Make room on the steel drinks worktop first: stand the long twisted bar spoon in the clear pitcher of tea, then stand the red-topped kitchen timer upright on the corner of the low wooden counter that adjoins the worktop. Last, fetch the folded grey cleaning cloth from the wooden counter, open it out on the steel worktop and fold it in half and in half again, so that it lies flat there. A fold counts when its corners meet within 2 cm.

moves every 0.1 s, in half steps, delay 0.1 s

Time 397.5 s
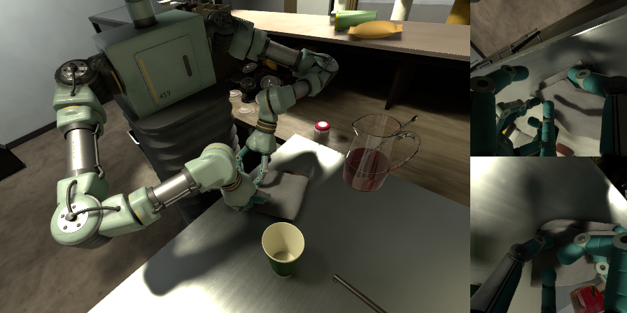C542 R488643351522595521566470568010t500500647i517510609m483510608e411588311 L493639376465587464561550562060t500538647i533481646m467481647e561594448

L494480501
L487482506t500502500
L481488506t500498500
L478492510t500497500
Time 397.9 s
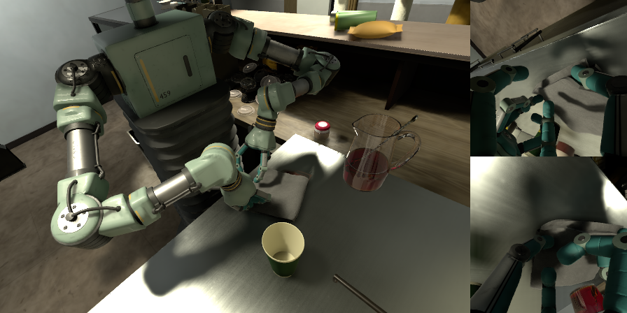C542 R489643351522595521566470568010t500500647i517510609m483510608e411588311 L492637377465587464560550562062t500541647i533481646m467481647e561593447

L477494512
L485496520
L493498527e498510521
L503502536e497514541
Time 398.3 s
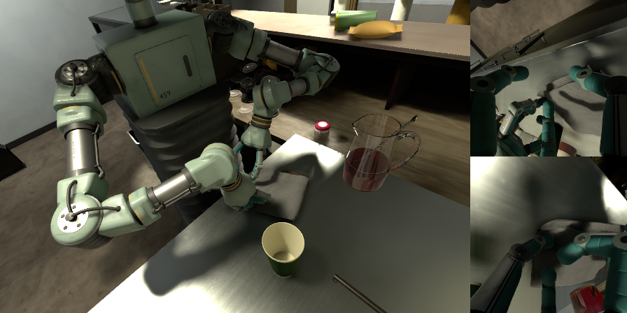C542 R488643351522595521566470568010t500500647i517510609m483510608e411588311 L490637379465587464560550562060t500539647i533481646m467481647e561594447

L512504541497500499500
L522506538494508496500
L527506536486516493500
L533506529479526488500
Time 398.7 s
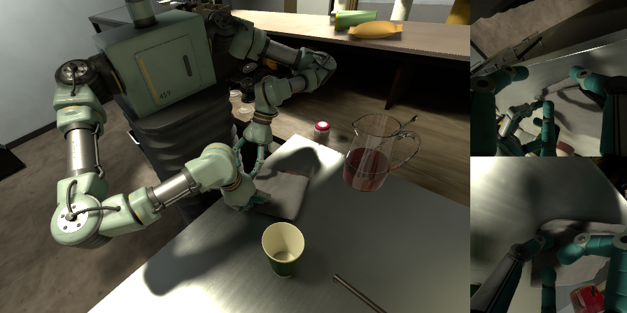C542 R489643351522595521566470568010t500500647i517510609m483510608e411588311 L493638385465586463563551559060t500539647i533481646m467481647e561595457

L536506526474532485500
L538506522470534483500
L538504522468536483500
L538504522468536482500
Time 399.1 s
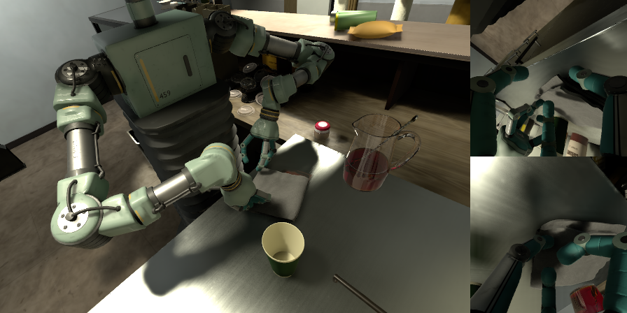C542 R489643351522595521566470568010t500500647i517510609m483510608e411588311 L499639389465583456576552539060t500539647i533481646m467481647e563590469

L538504522468538482500
L540506521468538482500
Rt500497502 L538506520470536483500
L529502516479524488500
